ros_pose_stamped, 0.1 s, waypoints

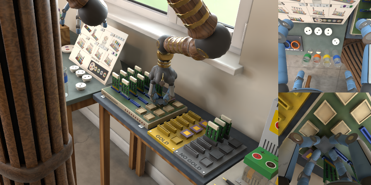R 586 -141 28, 0 0 -100, 31 95 0, 39, tips 0 -29 179, 29 0 179, 0 30 179, -29 0 179. L 597 346 297, 3 2 -100, 49 -87 0, 195, tips 0 110 179, 110 0 179, 0 -110 179, -110 0 179. Base. Camera -545 -709 791, 74 45 -50, 55 -84 5
right_pose: {position: {x: 0.5858, y: -0.1407, z: 0.0285}, orientation: {x: 0.159, y: 0.987, z: -0.002, w: 0.001}}
right_gripper: {position: 0.0395}
right_thumb: {thumb_x: 0.0000, thumb_y: -0.0293, thumb_z: 0.1788}
right_index: {index_x: 0.0295, index_y: 0.0001, index_z: 0.1785}
right_middle: {middle_x: 0.0002, middle_y: 0.0298, middle_z: 0.1786}
right_ring: {ring_x: -0.0294, ring_y: 0.0004, ring_z: 0.1788}
left_pose: {position: {x: 0.5969, y: 0.3463, z: 0.2971}, orientation: {x: -0.968, y: -0.251, z: -0.017, w: 0.004}}
left_gripper: {position: 0.1954}
left_thumb: {thumb_x: 0.0000, thumb_y: 0.1098, thumb_z: 0.1788}
left_index: {index_x: 0.1098, index_y: 0.0000, index_z: 0.1788}
left_middle: {middle_x: 0.0000, middle_y: -0.1098, middle_z: 0.1788}
left_ring: {ring_x: -0.1098, ring_y: 0.0001, ring_z: 0.1788}
base: {forward: 0.0000, left: 0.0000, turn_left: 0.000}

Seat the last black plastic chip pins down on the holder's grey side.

right_pose: {position: {x: 0.5859, y: -0.1407, z: 0.0280}, orientation: {x: 0.159, y: 0.987, z: -0.002, w: 0.003}}
right_gripper: {position: 0.0372}
right_index: {index_x: 0.0290, index_y: -0.0004, index_z: 0.1778}
right_middle: {middle_x: 0.0002, middle_y: 0.0268, middle_z: 0.1786}
right_ring: {ring_x: -0.0255, ring_y: 0.0003, ring_z: 0.1788}
left_pose: {position: {x: 0.5970, y: 0.3461, z: 0.2971}, orientation: {x: -0.968, y: -0.251, z: -0.017, w: 0.003}}
base: {forward: -0.0001, left: 0.0005, turn_left: 0.000}
